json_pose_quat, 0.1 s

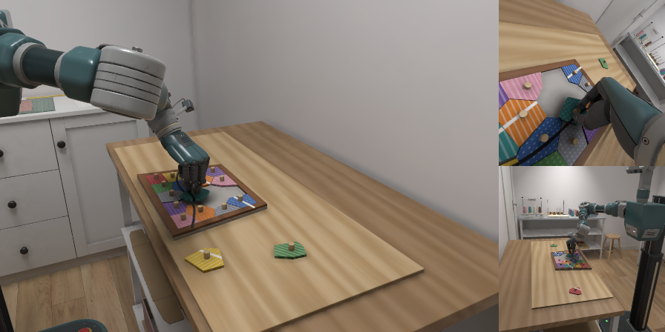R 436 -224 52, -1 0 -100, 50 -87 -1, 4, tips 15 29 125, 17 52 126, 6 44 70, -10 41 62, -22 39 56. Base. Camera 169 -1063 460, 41 83 -38, 90 -44 -1
{"arm": {"position": [0.436, -0.224, 0.052], "rotation": [0.003, -0.966, -0.260, 0.002], "gripper": 0.004, "thumb": [0.015, 0.029, 0.125], "index": [0.017, 0.052, 0.126], "middle": [0.006, 0.044, 0.070], "ring": [-0.010, 0.041, 0.062], "little": [-0.022, 0.039, 0.056]}, "base": [0.000, 0.000, 0.000]}

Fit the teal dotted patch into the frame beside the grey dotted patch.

{"arm": {"position": [0.437, -0.227, 0.050], "rotation": [0.000, -0.968, -0.251, 0.008], "gripper": 0.000, "thumb": [0.015, 0.034, 0.125], "index": [0.016, 0.052, 0.125], "little": [-0.021, 0.039, 0.057]}}
